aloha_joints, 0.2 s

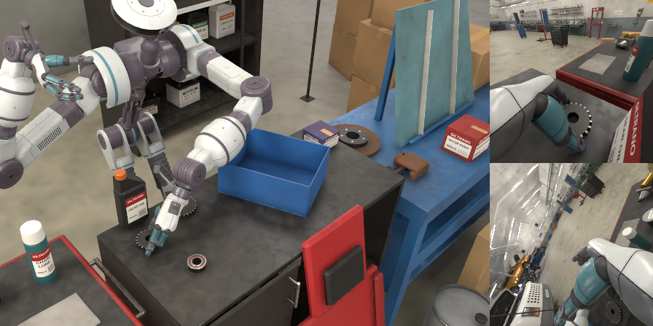R joints 41 65 61 138 -93 92 -56, 410 -428 504, 70 71 -4, 68 -69 -25, 119, tips 21 -14 152, 30 130 154, 6 130 155. L joints 115 0 -100 78 87 -35 52, 680 -413 19, -31 -38 -87, -78 63 1, 59, tips 23 -2 154, 22 -110 158, 8 -54 90. Torso joints 470. Camera 1730 -1017 1217, -58 56 -60, 68 74 3
[2.012, -0.003, -1.752, 1.356, 1.517, -0.610, 0.916, 0.50, 0.023, -0.002, 0.154, 0.022, -0.110, 0.158, 0.008, -0.054, 0.090, 0.711, 1.128, 1.061, 2.409, -1.615, 1.605, -0.975, 1.00, 0.021, -0.014, 0.152, 0.030, 0.130, 0.154, 0.006, 0.130, 0.155, 0.470]

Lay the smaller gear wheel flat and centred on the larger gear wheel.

[2.011, -0.003, -1.754, 1.356, 1.516, -0.609, 0.916, 0.36, 0.022, -0.018, 0.156, 0.022, -0.099, 0.158, 0.008, -0.054, 0.086, 0.711, 1.128, 1.061, 2.409, -1.615, 1.604, -0.975, 1.00, 0.021, -0.014, 0.152, 0.030, 0.130, 0.154, 0.006, 0.130, 0.155, 0.470]
